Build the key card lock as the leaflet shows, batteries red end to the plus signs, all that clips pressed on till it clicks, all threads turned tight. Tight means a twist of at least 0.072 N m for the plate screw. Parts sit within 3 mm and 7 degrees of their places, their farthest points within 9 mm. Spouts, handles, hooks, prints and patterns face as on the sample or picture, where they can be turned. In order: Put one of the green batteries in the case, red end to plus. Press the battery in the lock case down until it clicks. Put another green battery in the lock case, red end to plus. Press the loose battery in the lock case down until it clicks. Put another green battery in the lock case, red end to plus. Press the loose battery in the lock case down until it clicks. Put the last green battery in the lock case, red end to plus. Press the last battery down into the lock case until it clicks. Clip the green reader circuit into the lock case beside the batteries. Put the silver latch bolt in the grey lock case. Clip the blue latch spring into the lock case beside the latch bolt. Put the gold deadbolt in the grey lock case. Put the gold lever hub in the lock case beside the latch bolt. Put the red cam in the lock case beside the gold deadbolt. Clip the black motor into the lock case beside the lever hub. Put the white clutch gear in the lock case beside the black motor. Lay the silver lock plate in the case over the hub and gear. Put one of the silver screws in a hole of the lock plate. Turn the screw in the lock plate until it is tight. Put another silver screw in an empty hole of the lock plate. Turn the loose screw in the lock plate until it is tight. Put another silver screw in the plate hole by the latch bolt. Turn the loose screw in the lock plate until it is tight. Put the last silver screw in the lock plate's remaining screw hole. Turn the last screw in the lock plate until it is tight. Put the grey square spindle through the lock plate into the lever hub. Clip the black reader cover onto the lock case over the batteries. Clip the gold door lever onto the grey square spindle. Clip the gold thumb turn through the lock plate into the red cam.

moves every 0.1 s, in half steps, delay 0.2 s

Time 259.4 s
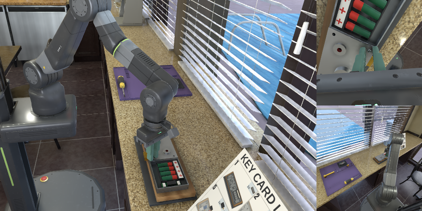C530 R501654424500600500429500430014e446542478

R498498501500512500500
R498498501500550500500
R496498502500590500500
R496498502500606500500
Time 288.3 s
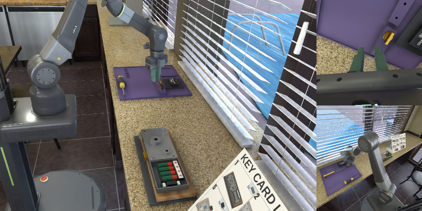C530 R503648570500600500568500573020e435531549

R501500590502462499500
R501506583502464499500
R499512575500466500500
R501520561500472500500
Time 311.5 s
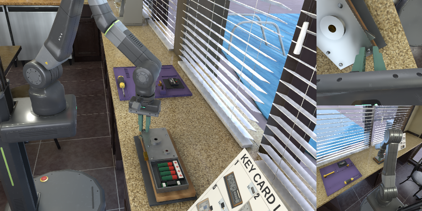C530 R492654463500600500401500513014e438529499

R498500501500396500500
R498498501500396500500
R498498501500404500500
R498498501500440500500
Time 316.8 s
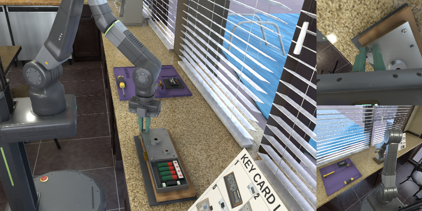C530 R492654463500600500599500483014e438529498

R498498501500388500500
R498498501500388500500
R498500501500388500500
R496500502500390500500
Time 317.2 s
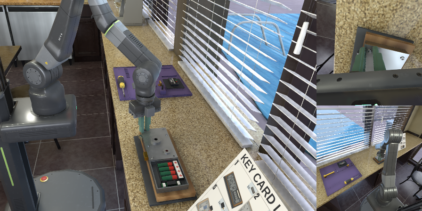C530 R492654463500600500573500569014e438529498

R496498502500390500500
R498496501500388500500
R498498501500388500500
R498500501500390500500
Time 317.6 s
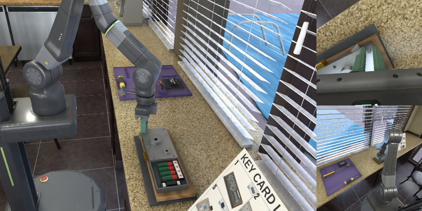C530 R492654463500600500509500600014e438529498

R498498501500390500500
R498498501499388498500
R496498502499388498500
R496498502500390500500
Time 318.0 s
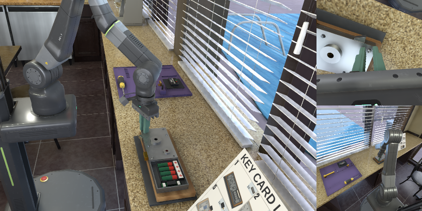C530 R492654463500600500425500566014e438529498

R499498503500390500500
R498500501500388500500
R498498501500388500500
R498498501500390500500
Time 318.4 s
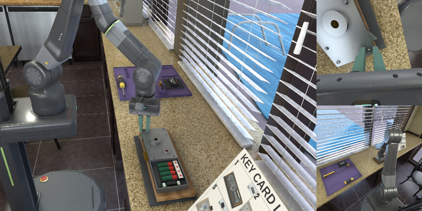C530 R492654463500600500400500500014e438529498

R498498501500390500500
R498498501500396500500
R498498501500434500500
hold
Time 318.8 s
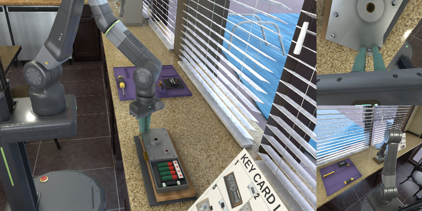C530 R492654463500600500439500421014e438529498

hold
hold
R496498502499502498486
R498498501499510498500
R499498503500548500500
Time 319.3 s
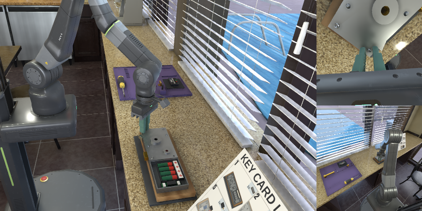C530 R492654463500600500447500415014e438529498

R498500501500590500500
R498500501500608500500
R498500501500610500500
R498500501500610500500
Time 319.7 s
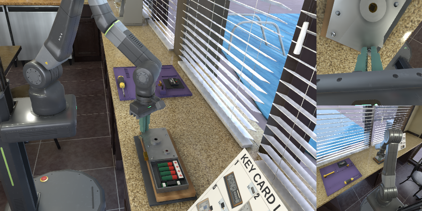C530 R492654463500600500421500438007e438529498

R498500501500612500500
R498500501500612500500
R498500501500612500500
R496500502500610500500
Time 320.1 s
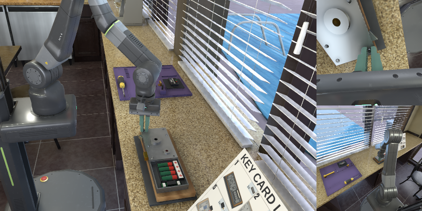C530 R493654463500600500404500526007e438529498

R496500502500610500500
R496500502500612500500
R496500502500612500500
R496500502501610502500
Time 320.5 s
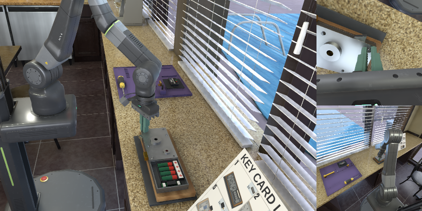C530 R493654463500600500445500584007e438529498

R496500502501610502500
R496500502500612500500
R496500502500612500500
R496500502500610500500
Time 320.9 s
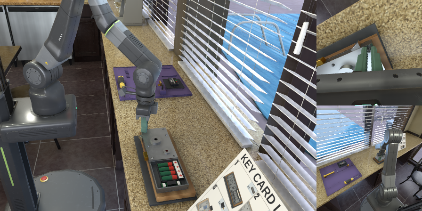C530 R493654463500600500534500594007e438529498

R496500502500610500500
R496500502500612500500
R496500502500612500500
R496500502500610500500
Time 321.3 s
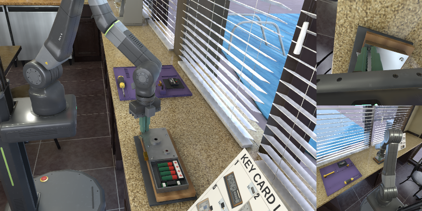C530 R493654463500600500588500548007e438529498

R497500504500610500500
R497500504500612500500
R497500504500612500500
R497500504500610500500
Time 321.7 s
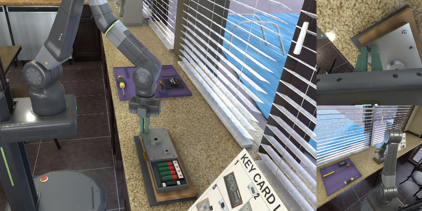C530 R493654463500600500594500467007e438529498

R496500502500610500500
R497500504500612500500
R497500504500604500500
R498500501500566500500
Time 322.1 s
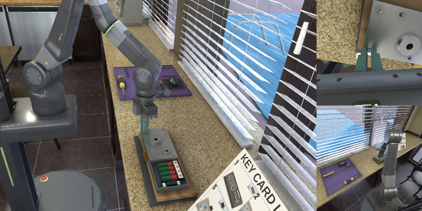C530 R492654463500600500530500405007e438529498

hold
hold
hold
R498500501499498498510
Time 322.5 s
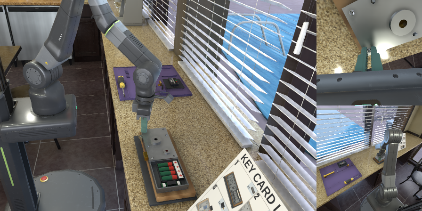C530 R492654463500600500491500400007e438529498

R498500501499488498507
R498500501500450500500
R499500503500410500500
R499498503500392500500
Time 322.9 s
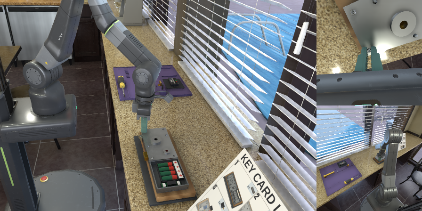C530 R492654463500600500506500400014e438529498

R496496502500390500500
R498498501500390500500
R498498501500388500500
R498498501500388500500
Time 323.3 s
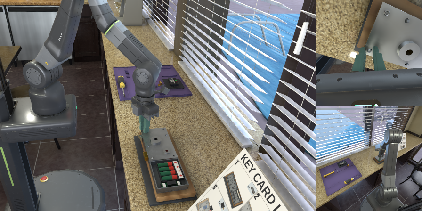C530 R492654463500600500577500436014e438529498

R498498501500390500500
R498500501500390500500
R498498501500388500500
R496498502500388500500
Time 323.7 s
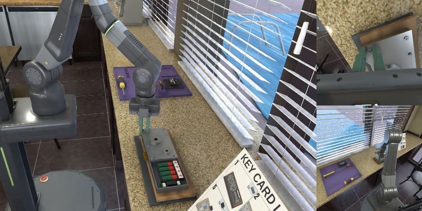C530 R492654463500600500599500513014e438529498

R496498502500390500500
R498498501500390500500
R498498501500390500500
R498500501500390500500
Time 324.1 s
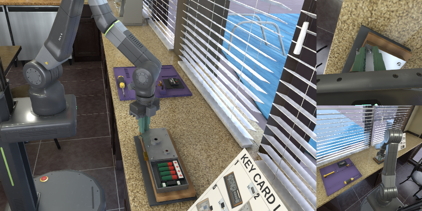C530 R492654463500600500557500582014e438529498

R498500501500388500500
R498498501500388500500
R498498501500390500500
R498498501500390500500
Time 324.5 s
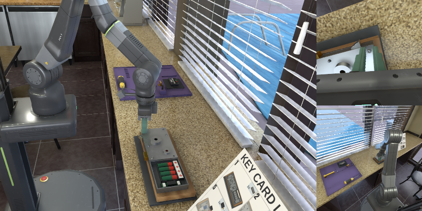C530 R492654463500600500478500598014e438529498

R496498502500388500500
R497498504500388500500
R499498503500390500500
R498498501500390500500
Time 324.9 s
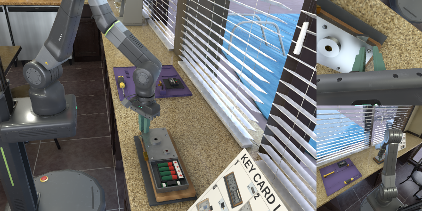C530 R492654463500600500419500558014e438529498

R498498501500388500500
R498498501499388498500
R498498501499390498500
R496498502500390500500
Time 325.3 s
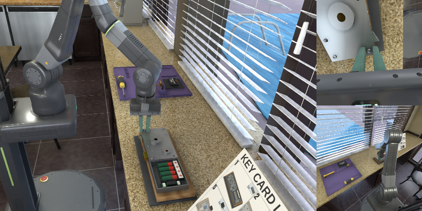C530 R493654463500600500405500470014e438529498

R498500501500396500500
R498500501500434500500
hold
hold
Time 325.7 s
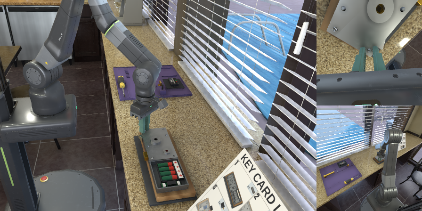C530 R492654463500600500444500417014e438529498

hold
R498498501500500500486
hold
hold
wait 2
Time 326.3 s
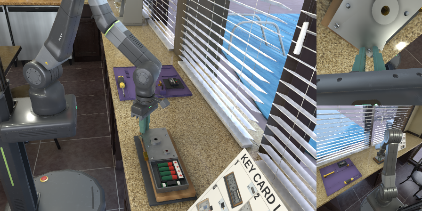C530 R492654463500600500447500415014e438529498

hold
R498498501500524500500
R498498501500564500500
R498498501500592500500
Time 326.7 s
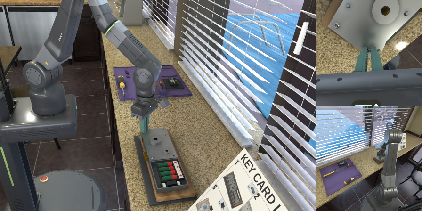C530 R492654463500600500441500419007e438529498

R498498501500602500500
R498498501499604498500
R498498501499604498500
R496498502500602500500
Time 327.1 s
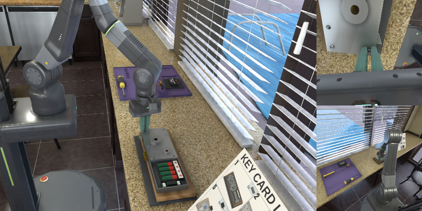C530 R493654463500600500405500469007e438529498

R496498502500602500500
R496498502500604500500
R496498502500604500500
R496498502500602500500
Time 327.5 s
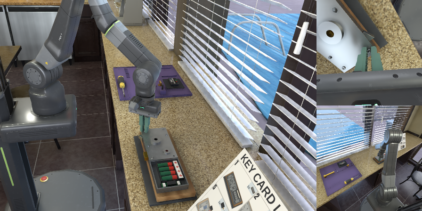C530 R493654463500600500410500544007e438529498

R496498502500602500500
R496498502500604500500
R496498502500604500500
R496498502500604500500
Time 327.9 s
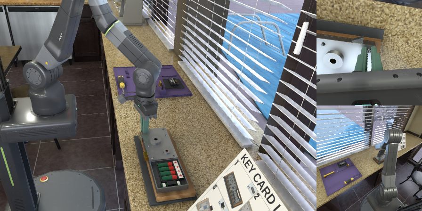C530 R493654463500600500475500597007e438529498

R496498502500604500500
R496498502500604500500
R496498502502604499500
R498498501502604499500
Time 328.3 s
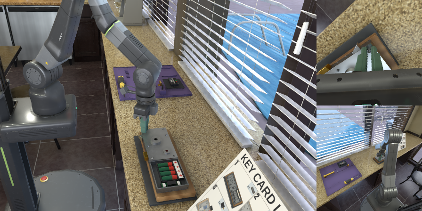C530 R492654463500600500550500587008e438529498

R498498501500604500500
R498498501498604501500
R498498501500604500500
R498498501500604500500
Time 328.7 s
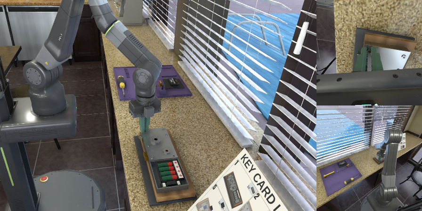C530 R492654463500600500593500537008e438529498

R498498501500604500500
R496498502500604500500
R496498502499604498500
R496498502500580500500
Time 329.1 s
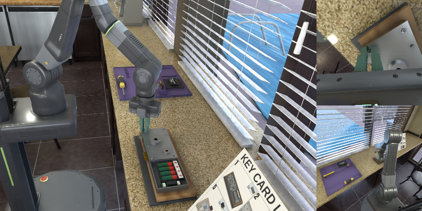C530 R493654463500600501588500453008e438529498

R496498502500540500500
hold
hold
R496498502500500500510
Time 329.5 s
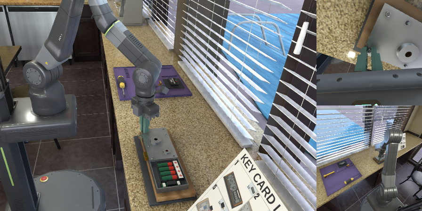C530 R493654463500600500565500424007e438529498

R496498502500500500504
hold
hold
hold
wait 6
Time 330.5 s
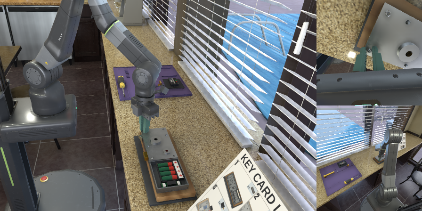C530 R492654463500600500565500424011e438529498

hold
R498478501
R498460501
R496468502
R498488501
R498498501
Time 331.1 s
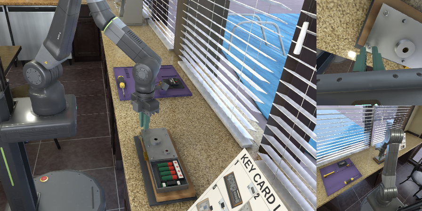C530 R492649463501600500565500424011e435527499

hold
R498498505500498500509
R500496521500492500500
R501496540500482500500
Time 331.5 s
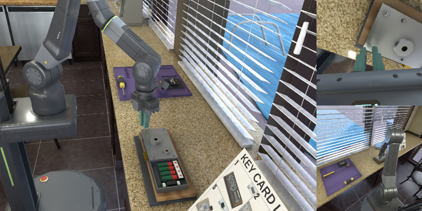C530 R492649463500600500565500424011e435527499

R503496564500472500500
R504498580500466500500
R503498587500464500500
R505498586500462500500
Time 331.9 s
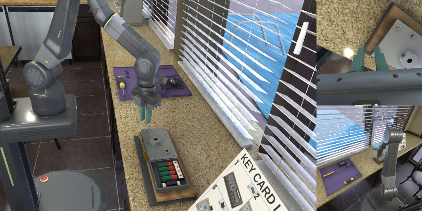C530 R493648476500600500579500438020e434525505

R504498584500462500500
R505498586500462500500
R503498587500462500500
R505498586502462499500
